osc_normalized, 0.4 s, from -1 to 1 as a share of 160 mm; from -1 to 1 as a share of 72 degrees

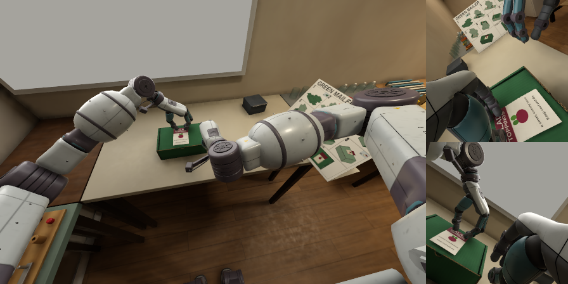R 568 -57 160, 45 1 -89, 89 1 45, 11, tips 21 42 153, 30 74 154, 6 74 154. L 732 59 100, 0 1 -100, -3 100 1, 25, tips 21 -37 152, 29 -82 154, 5 -83 154. Base. Head -10 50. Camera 176 -14 618, 63 -11 -77, -17 -98 0

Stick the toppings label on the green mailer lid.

[0.000, 0.000, 0.000, 0.000, 0.000, 0.000, 0.81, 0.000, 0.000, 0.000, 0.000, 0.000, 0.000, 0.000, 0.000, 0.000, -0.227, -0.003, 0.016, 0.000, 0.000, 0.000, 0.52, 0.000, 0.000, 0.000, 0.000, 0.000, 0.000, 0.000, 0.000, 0.000, 0.002, 0.000, 0.000, 0.000, 0.000]
